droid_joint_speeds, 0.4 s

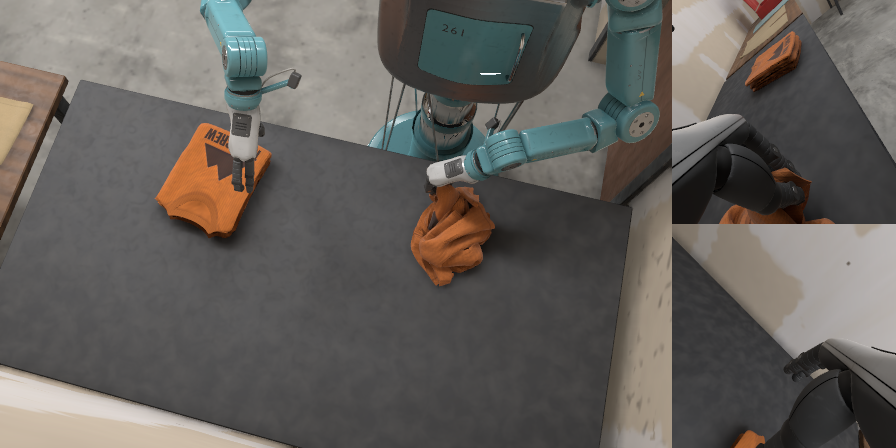R joints 17 61 1 125 55 -87 30, 425 -373 319, 0 0 -100, 100 0 0, 96, tips 15 -12 123, 21 106 124, 4 106 125. L joints 23 24 -57 112 37 -65 -11, 316 -1 94, 0 -1 -100, -32 95 -1, 0, tips 15 -35 125, 21 -50 126, 4 -49 126. Torso joints 438. Base. Camera 901 -85 1528, -30 -8 -95, -21 98 -2

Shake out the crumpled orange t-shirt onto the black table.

[0.00, 0.00, 0.00, 0.00, 0.00, 0.00, 0.00, 0.00, 0.000, 0.000, 0.000, 0.000, 0.000, 0.000, 0.000, 0.000, 0.000, 0.03, -0.02, 0.21, 0.42, -0.22, -0.33, 0.50, 1.00, 0.000, 0.000, 0.000, 0.000, 0.000, 0.000, 0.000, 0.000, 0.000, 0.000, 0.000, 0.000, 0.000]
